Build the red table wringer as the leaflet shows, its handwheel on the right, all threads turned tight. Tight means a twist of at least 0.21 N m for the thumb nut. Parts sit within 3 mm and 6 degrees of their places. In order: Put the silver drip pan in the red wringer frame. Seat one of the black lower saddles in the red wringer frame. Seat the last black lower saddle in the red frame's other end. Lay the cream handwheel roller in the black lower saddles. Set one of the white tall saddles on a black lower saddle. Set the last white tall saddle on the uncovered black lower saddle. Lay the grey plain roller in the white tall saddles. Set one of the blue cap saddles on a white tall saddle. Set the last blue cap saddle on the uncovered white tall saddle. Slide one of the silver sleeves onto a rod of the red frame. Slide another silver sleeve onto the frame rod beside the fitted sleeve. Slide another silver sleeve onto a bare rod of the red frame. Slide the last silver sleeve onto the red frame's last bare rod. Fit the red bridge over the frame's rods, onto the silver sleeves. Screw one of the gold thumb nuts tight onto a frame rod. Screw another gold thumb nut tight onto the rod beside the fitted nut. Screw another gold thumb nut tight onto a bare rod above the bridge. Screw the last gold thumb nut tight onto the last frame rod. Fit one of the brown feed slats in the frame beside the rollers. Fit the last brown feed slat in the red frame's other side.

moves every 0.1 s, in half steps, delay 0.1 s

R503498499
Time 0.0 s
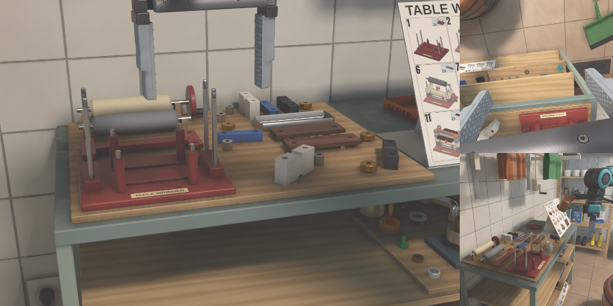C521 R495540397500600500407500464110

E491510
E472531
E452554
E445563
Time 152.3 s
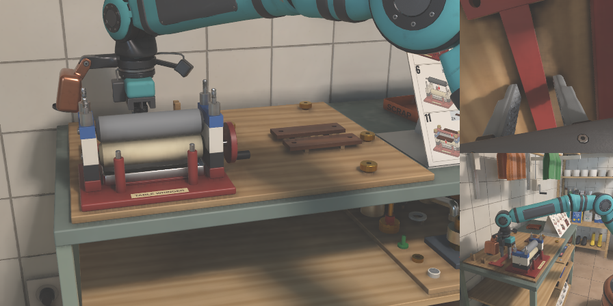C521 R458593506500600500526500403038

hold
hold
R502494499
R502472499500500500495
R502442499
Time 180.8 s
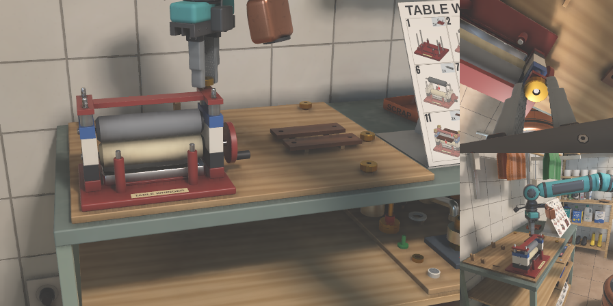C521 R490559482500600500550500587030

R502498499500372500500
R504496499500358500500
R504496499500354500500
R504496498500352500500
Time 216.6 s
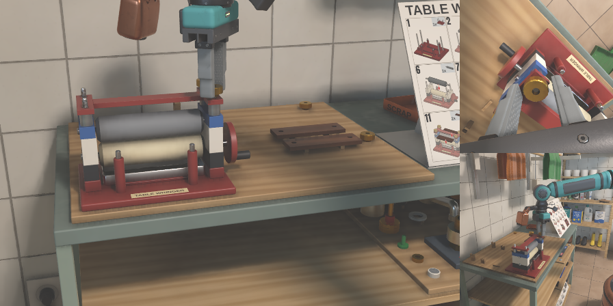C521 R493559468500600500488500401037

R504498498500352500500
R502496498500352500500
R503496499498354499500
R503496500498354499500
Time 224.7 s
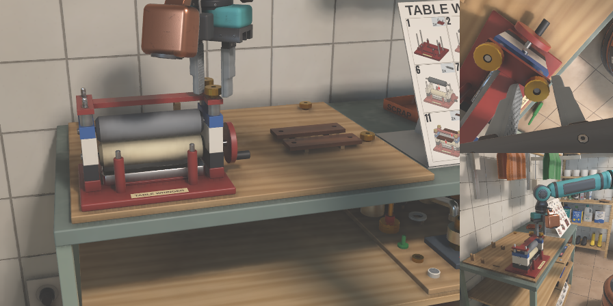C521 R493559468500600500598500478036

R502496500500358500500
R504496498500394498500
R502498499499444498486
R503498499498516499500
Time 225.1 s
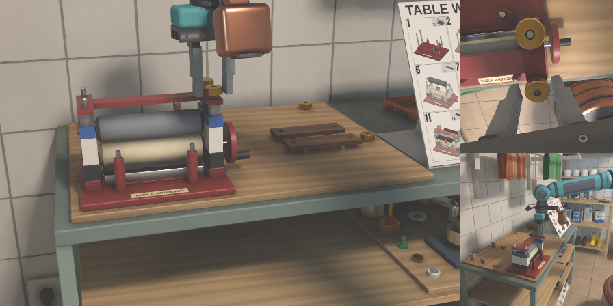C521 R493559468500600500588500548036

R503498499500580500500
R501498498500622500500
R501498498500642500500
R500498498500646500495
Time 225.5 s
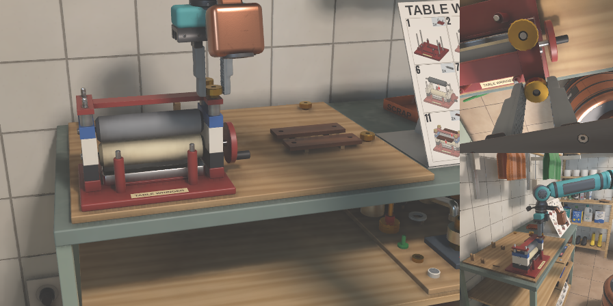C521 R493559468501600500600499510027

R500498498500648500500
R500498498500648502500
R499498498501648502500
R500498500501648502500
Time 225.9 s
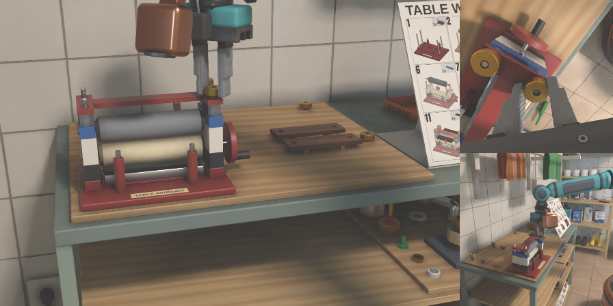C521 R493559468501600499575499433027

R500498500501648501500
R503498499502648501500
R503498499502648501500
R502498498502648500500
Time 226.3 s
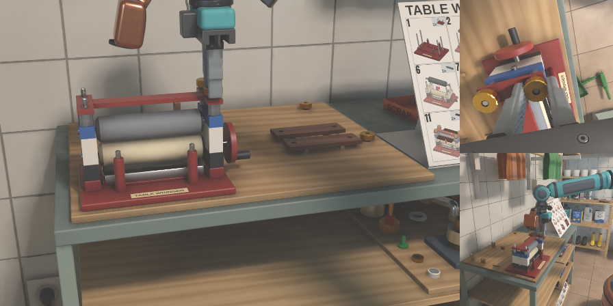C521 R493559468500600499501499400026

R502498498502648500500
R502498499502648499500
R502498499502646499500
R502498499502646499500
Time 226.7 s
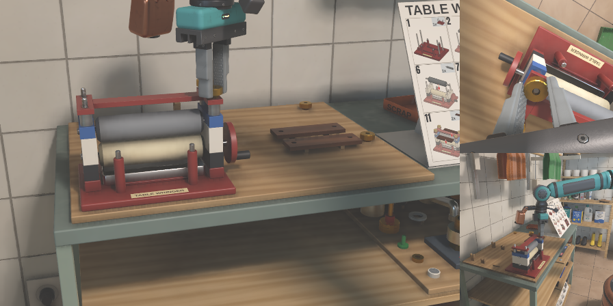C521 R493559468499600500427499432026

R501498498501648498500
R501498498500648500500
R500498498500648500500
R500498498500648500500
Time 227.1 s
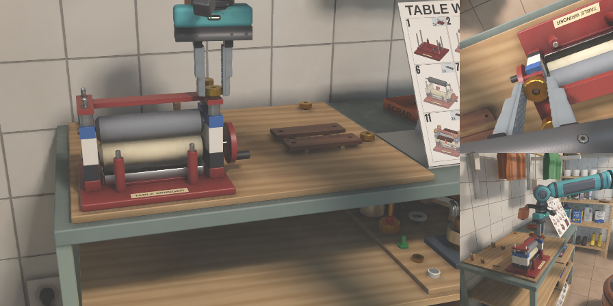C521 R493559468500600500400500507025

R500498498500648500500
R501498497500648500500
R501498497500648500500
R500498497500648500500
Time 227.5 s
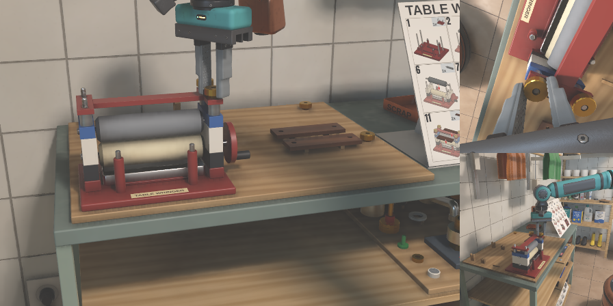C521 R494559468500600500438500578025

R499498497500648500500
R499498497500648500500
R498498498500642500500
R498498498500606500500
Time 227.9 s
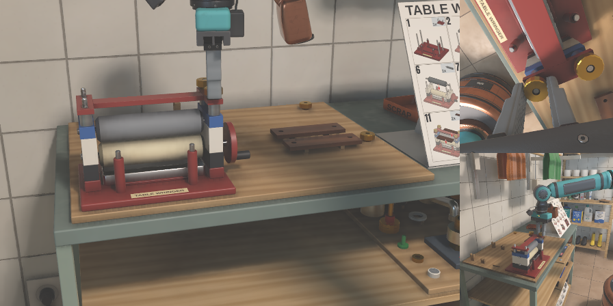C521 R494559468501600501516499599026

hold
hold
hold
R500498500499502503500
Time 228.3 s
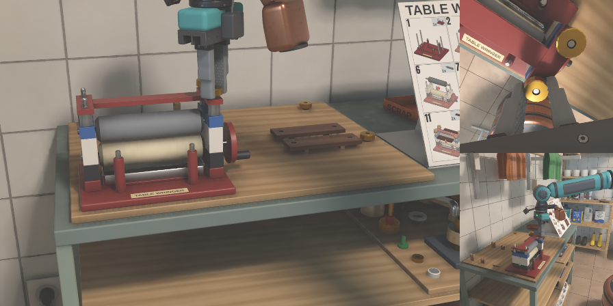C521 R494559468501600500550499587025

hold
hold
hold
R502498499500500500500
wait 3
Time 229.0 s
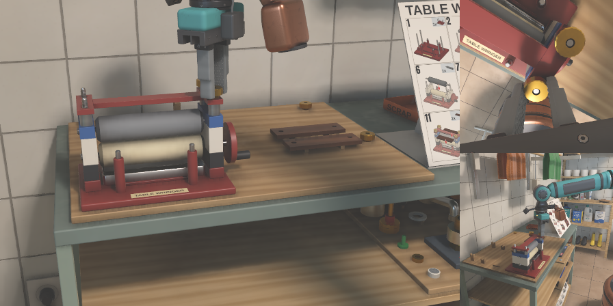C521 R494559468501600500551500586025

R502496499500500500500
hold
hold
hold
R502496499500500500500
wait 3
R502498499501458502511
R500498500501420502500
R500498500501386502500
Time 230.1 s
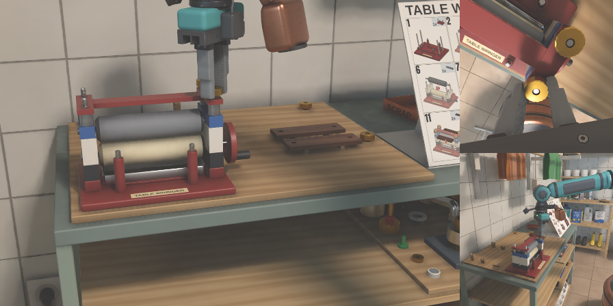C521 R494559468501600500542500591036

R500496500500368500500
R502496500500358500500
R502496498500354500500
R502498498500354500500
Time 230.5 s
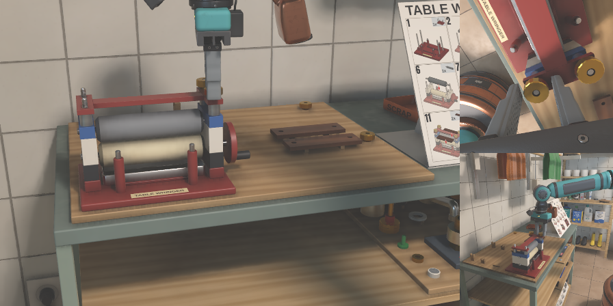C521 R493559468500600500471500596036

R503498499500352500500
R501498498502352501500
R501496499501352501500
R502496499501352502500
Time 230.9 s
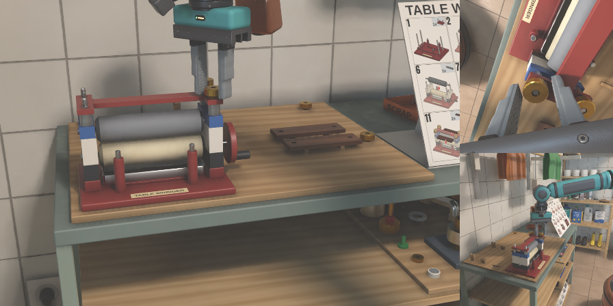C521 R493560468500600500410500544036

R504496499500352500500
R504498499500352500500
R502498498500352500500
R502498499499354502500
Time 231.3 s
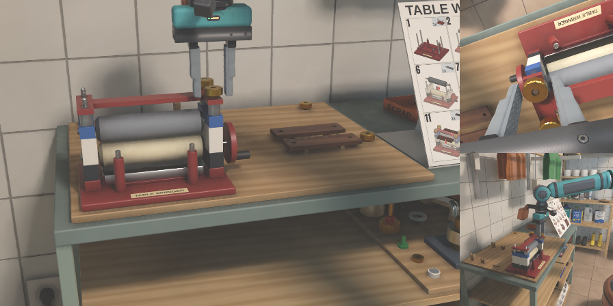C521 R493559468500600500407500463036

R503496499499354502500
R503496500499352502500
R502496499498352501500
R502496499500352500500
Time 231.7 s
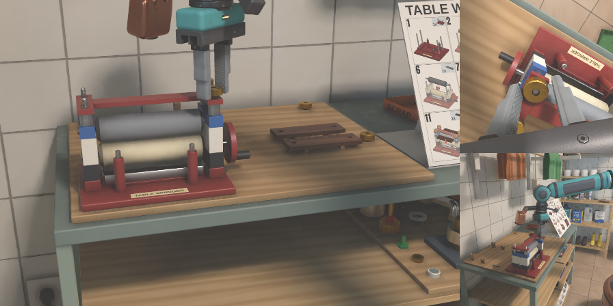C521 R493559468500600500464500407036

R502498499500352500500
R504498498500352500500
R502498498500352500500
R503496499498352499500
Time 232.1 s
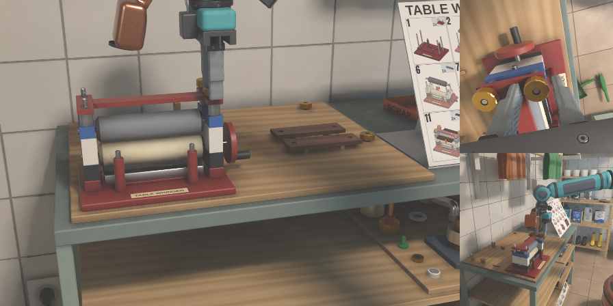C521 R493560468500600500544500410036

R503496499498352499500
R503496500497354500500
R502498499498354501500
R502498499500352500500
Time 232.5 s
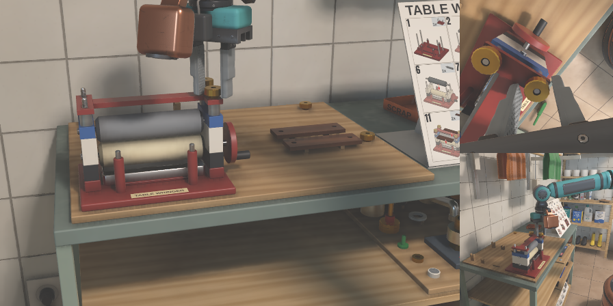C521 R493559468500600500596500472036

R502498500500352500500
R502496498500380500500
R502496499500426500477
R503496499500494500500
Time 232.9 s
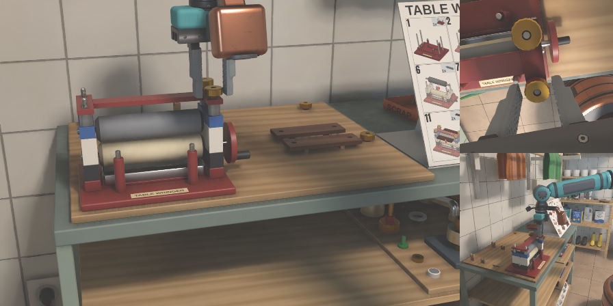C521 R493559468500600500589500546036

R503498499500558500500
R501498498500606500500
R501498498500628500500
R501498498500638500500
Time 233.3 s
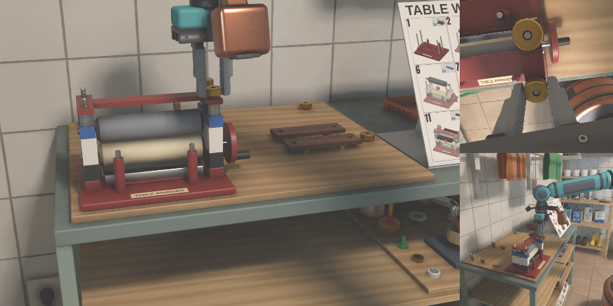C521 R493559468500600500598500518027

R500498498500640500500
R502498498500640500500
R501498497500640500500
R501498497500640500500
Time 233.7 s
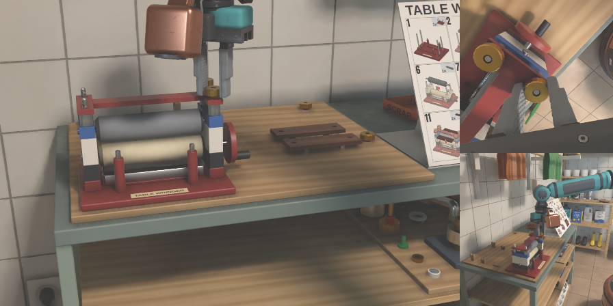C521 R493559468500600500583500444027

R500498497500640500500
R500498497500640500500
R501498498500640500500
R501498498500638500500
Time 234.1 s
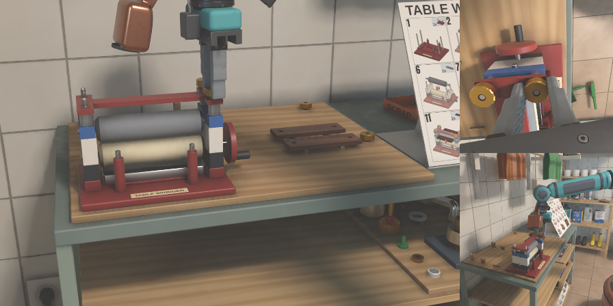C521 R493559468500600500520500402027

R500498500500638500500
R500498500500640500500
R500498500501640502500
R500498500501640502500
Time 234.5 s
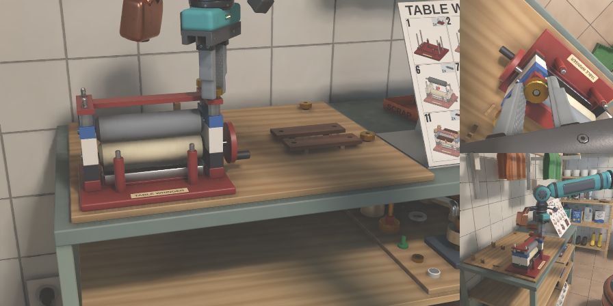C521 R493560468500600499445500416027

R500498500501640502500
R500498500502628501500
R500498500502608501500
R500498500502590501500
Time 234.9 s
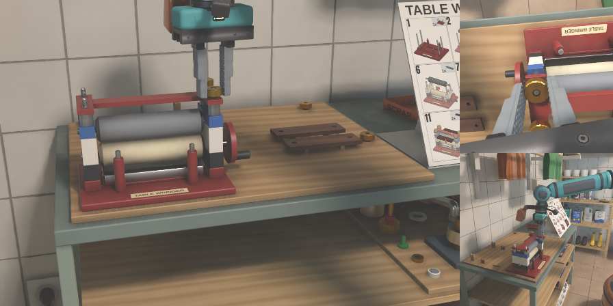C521 R493560468500600500403500476027

R500498500500580500500
R500498500500576500500
R500498500500574500500
R500498500500574500500
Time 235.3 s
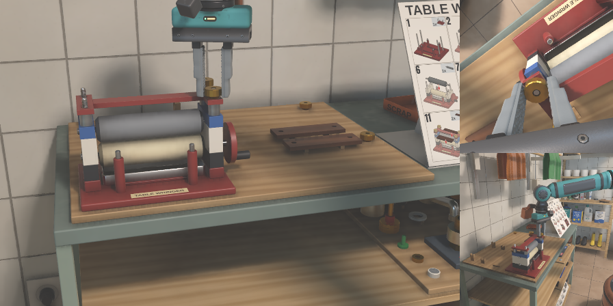C521 R493560468500600500402500521026

R500498500500574500500
R502498499500574500500
R502498499500574500500
R502498499500576500500
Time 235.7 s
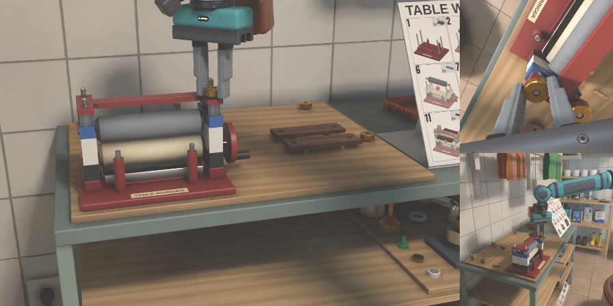C521 R493560468500600500419500558026

R502498499500576500500
R501498499500576500500
R503498500500574500500
R503496499500574500500
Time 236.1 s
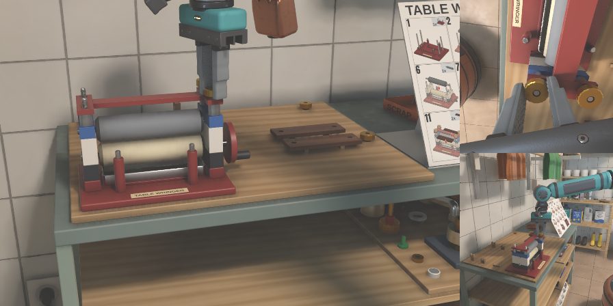C521 R493560468500600500450500587025

R503496499500574500500
R503496499500566500500
R502496499500484500500
hold
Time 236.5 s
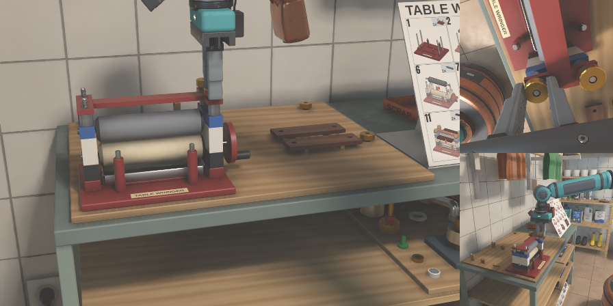C521 R493560468500600500485500599025

hold
hold
hold
R503496499500512500500
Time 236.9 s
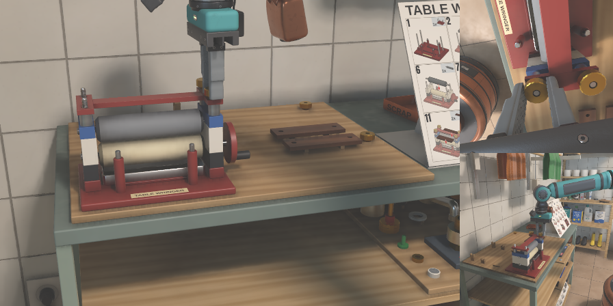C521 R493560468500600500468500595025

R503496499500526500500
R503496499500540500500
R502496499500546500500
R502496499500548500500
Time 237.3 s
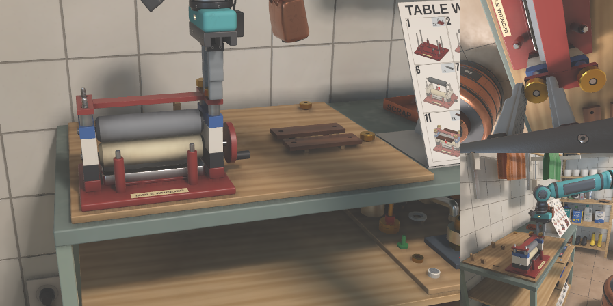C521 R493560468500600500480500598025

R502496498500546500500
R502496498500534500500
hold
hold
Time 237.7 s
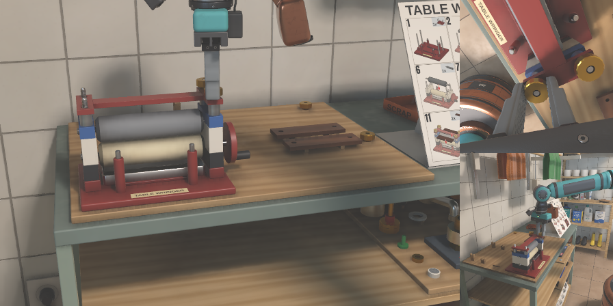C521 R493560468500600500501500600025

hold
hold
R504496498500504500510
R504496498500504500509
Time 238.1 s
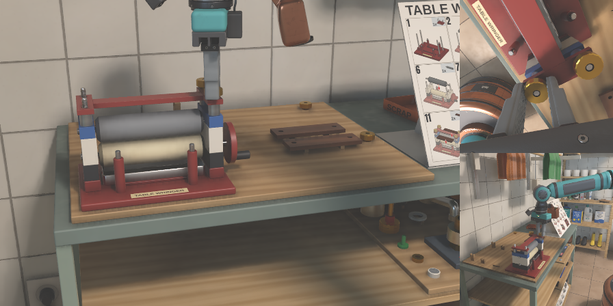C521 R493560468500600500503500600025

hold
hold
R502494500
R504474502
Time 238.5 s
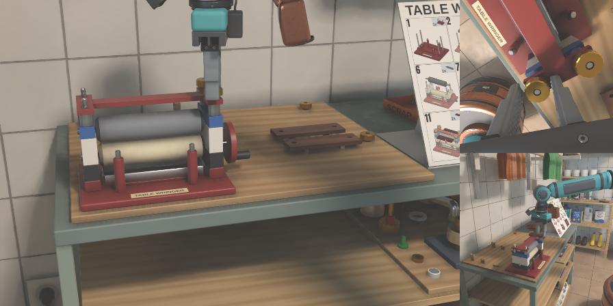C521 R493559468501600500504500600034

R512454507500500498500
R541450528499496486500
R572460555499492472504
R599484576499488462500
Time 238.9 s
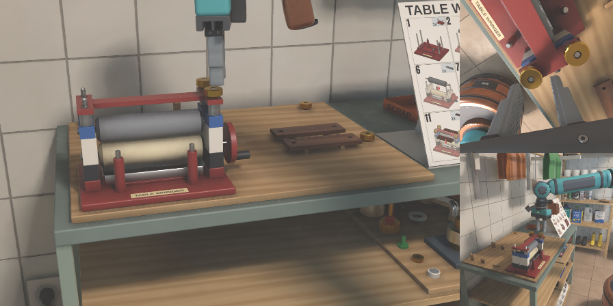C521 R498553471506600500502500600037

R612506587499486456500
R617522589500486456500
R617532590503486454500
R615540590504486454500
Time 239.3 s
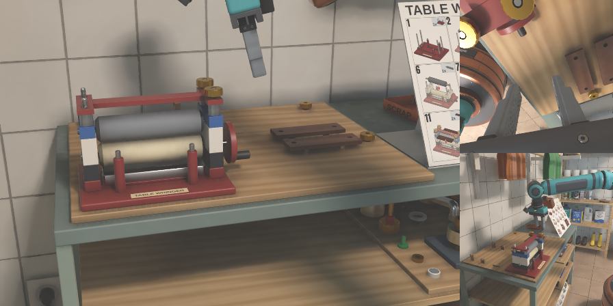C521 R516555485529596501495501600038

R614546588504486454500
R612550588503486456500
R609554586504486456500
R608560584505486458500
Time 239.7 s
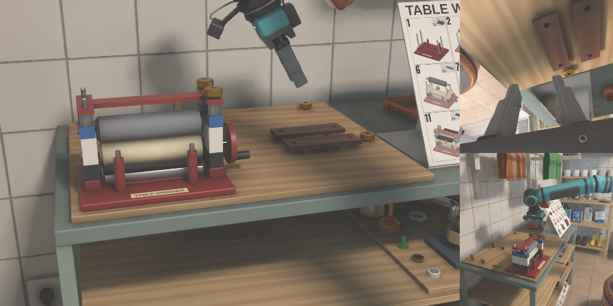C521 R533563500551586505487501599038

R603568581507486461500
R595576572507488465500
R584584558507490471500
R570578541
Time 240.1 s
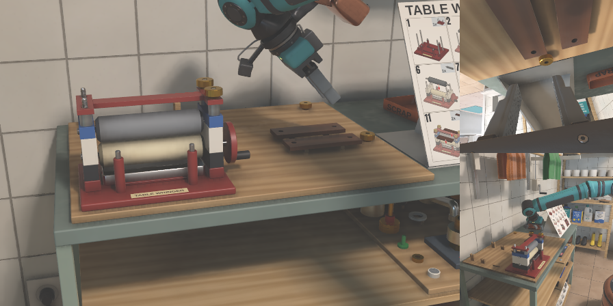C521 R548575512566574512481501598038

R557564523
R538538512
R522518504
hold
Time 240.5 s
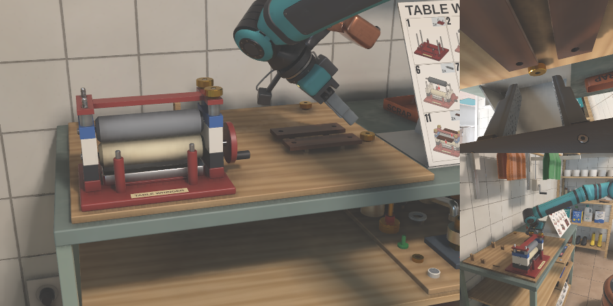C521 R555584515569571513480501598038

hold
hold
hold
R512508500
R522518504500502500500
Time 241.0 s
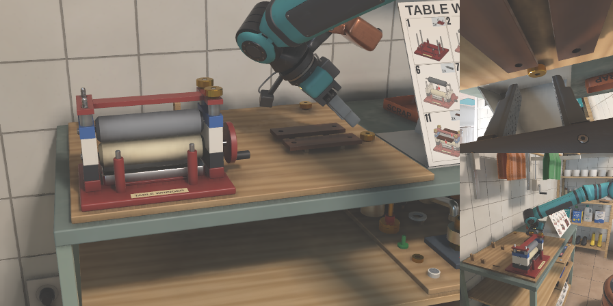C521 R556584515569571513480501598038

R533530507
R539538508
R540536506
R536530503
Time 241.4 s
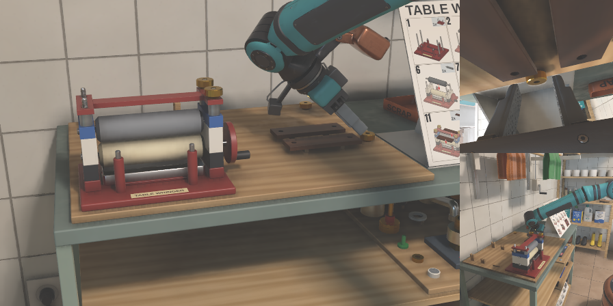C521 R561590516569571513481501598038

R524520503
R514510501
hold
R504500499
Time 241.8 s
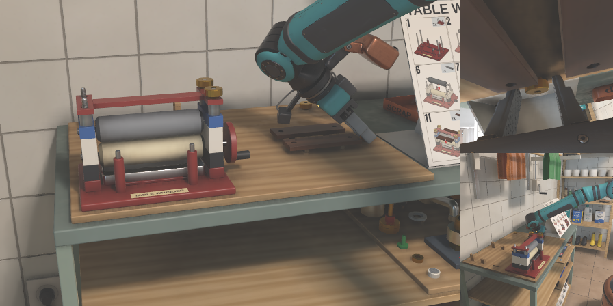C521 R564593517569571513481501598038

R502498498502500500484
hold
hold
R502498500500500500500
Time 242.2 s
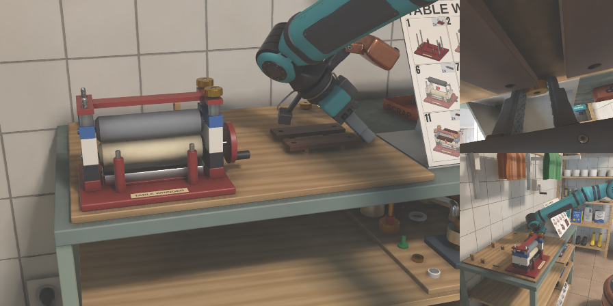C521 R564593517569571513481501598027

R498494500500500500495
R482480497
R465458491
R452426487500498500500
R444400485500496500500
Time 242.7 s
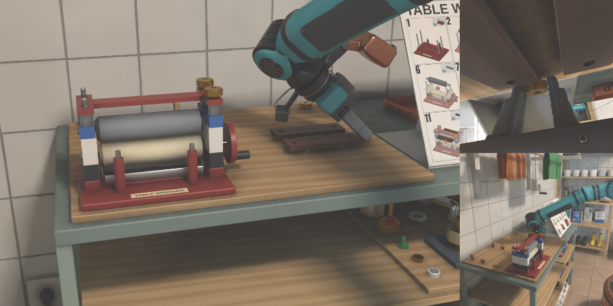C521 R561590516569571513481501598027

R437384479500486500500
R428380473500478500500
R414390464500466500500
R401400460500460500500
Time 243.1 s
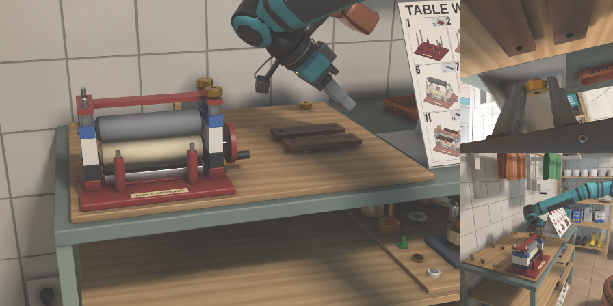C521 R550572513568571519473501596027

R390418456500454500500
R383430454500452500500
R380440450502450501500
R380448449502448501500
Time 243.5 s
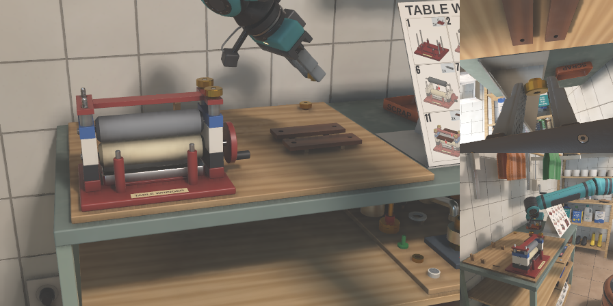C521 R532559506562571535450501586027

R378456450501448503500
R376462449499448502500
R375468449499448502500
R376472449500448500500
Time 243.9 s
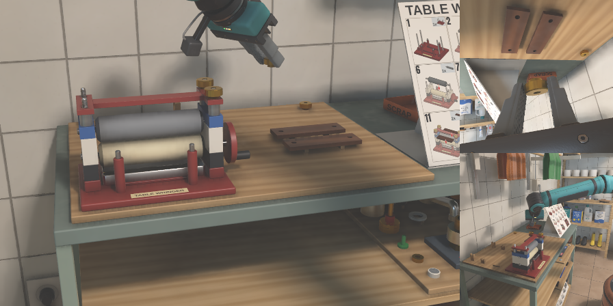C521 R512552498549571551427501569027

R376476447501448501500
R374478447501448502500
R374482446499448503500
R374484446499448503500
